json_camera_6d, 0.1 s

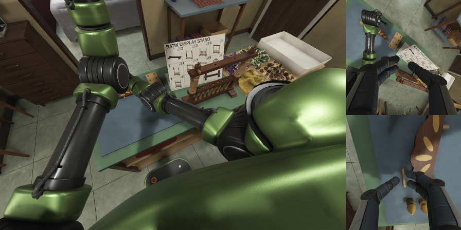R -363 -216 824, 3 52 85, 52 72 -46, 14, tips 0 -16 146, 12 15 147, -12 15 147. L -133 -398 318, 3 9 100, 58 -81 6, 18, tips 0 18 146, 12 -17 147, -12 -17 146. Base. Head -26 61. Camera 673, 0 -48 -88
{"right": {"position": [-0.363, -0.216, 0.824], "rotation": [0.854, -0.458, 0.247, 0.519, 0.718, -0.463], "gripper": 0.014, "thumb": [0.000, -0.016, 0.146], "index": [0.012, 0.015, 0.147], "middle": [-0.012, 0.015, 0.147]}, "left": {"position": [-0.133, -0.398, 0.318], "rotation": [-0.811, -0.579, 0.076, 0.584, -0.810, 0.060], "gripper": 0.018, "thumb": [0.000, 0.018, 0.146], "index": [0.012, -0.017, 0.147], "middle": [-0.012, -0.017, 0.146]}, "base": [0.000, 0.000, 0.000], "head": [-0.449, 1.067]}

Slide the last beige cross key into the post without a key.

{"right": {"position": [-0.363, -0.205, 0.843], "rotation": [0.852, -0.460, 0.248, 0.522, 0.718, -0.461], "gripper": 0.014, "thumb": [0.000, -0.017, 0.145], "index": [0.012, 0.015, 0.146], "middle": [-0.012, 0.015, 0.146]}, "left": {"position": [-0.133, -0.398, 0.318], "rotation": [-0.811, -0.580, 0.075, 0.584, -0.809, 0.060], "gripper": 0.018, "thumb": [0.000, 0.019, 0.146], "index": [0.012, -0.017, 0.147], "middle": [-0.012, -0.017, 0.146]}, "base": [0.000, 0.000, 0.000], "head": [-0.447, 1.067]}
